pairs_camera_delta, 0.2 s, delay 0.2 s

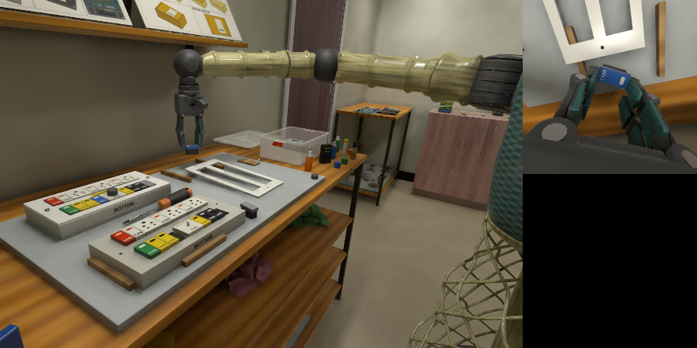R -228 -107 1001, -5 94 34, -88 12 -47, 41. Base. Camera 1138, 5 -94 -34

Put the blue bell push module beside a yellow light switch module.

position x=+18 y=+30 z=-93 rotation rx=-0.4 ry=+11.6 rz=+3.9 grip=-10 | base forward=+0 left=+0 turn_left=+0.0
